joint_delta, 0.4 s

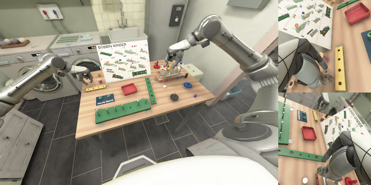R joints 33 78 -6 120 102 -79 -9, 544 -356 205, 0 0 -100, 57 82 0, 5, tips 16 36 134, 17 66 136, 7 47 80, -11 43 71. L joints 60 49 -46 91 86 -67 -18, 719 172 65, 0 0 -100, -43 90 0, 7, tips 16 -34 135, 16 -67 135, 7 -47 80, -11 -43 71. Torso joints 636. Base. Head -18 48. Camera 131 -25 513, 64 -20 -74, -30 -95 0

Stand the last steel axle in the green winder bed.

Rt501500500i500500500m500500500r500500500 L492496497498493508496501t500500500i500500500m500500500r500500499 B500500500
